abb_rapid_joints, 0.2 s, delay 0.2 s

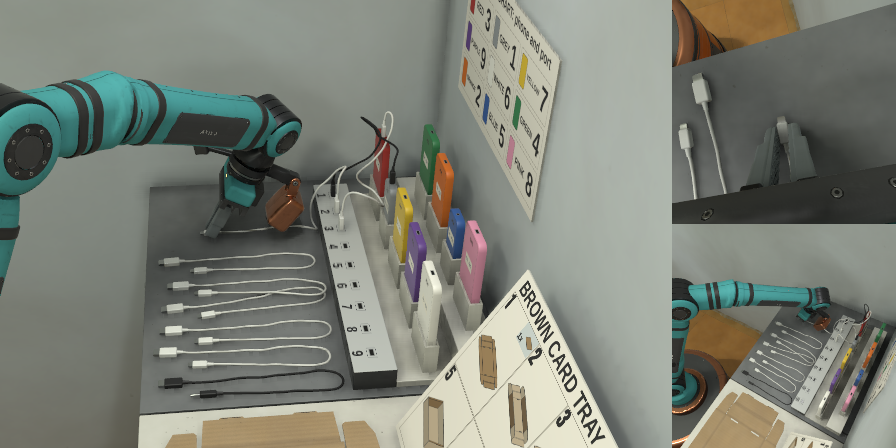R joints -12 21 94 20 83 42, 738 219 16, -37 26 -89, 59 81 0, 11. Base. Camera -72 -940 976, 57 60 -56, 74 -67 3
MoveAbsJ [-11.9,21.4,94.4,19.7,83.2,42.4], vmax, fine, tool0;
g_MoveTo 11.1;
Set_base [0.0,0.0,0.0];

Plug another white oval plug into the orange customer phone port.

MoveAbsJ [-12.5,19.2,93.0,14.6,81.2,44.7], vmax, fine, tool0;
g_MoveTo 0.0;
